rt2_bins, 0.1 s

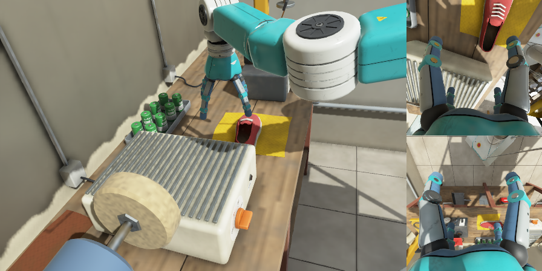R 351 50 1158, 0 0 -100, 0 100 0, 126, tips 0 -73 123, 72 0 123, 0 72 123, -72 0 123. L 494 559 1001, 3 2 -100, 34 -94 -1, 126, tips 0 74 123, 73 0 123, 0 -72 123, -73 0 123. Camera -120 839 1394, 77 -27 -58, -41 -90 -12

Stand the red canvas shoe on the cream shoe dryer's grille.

0 128 128 128 128 128 128 0 128 128 128 128 128 128 128 128 128 128 128 128 130 125 126 127 127 140 0 128 127 128 128 128 128 128 128 128 128 128 128
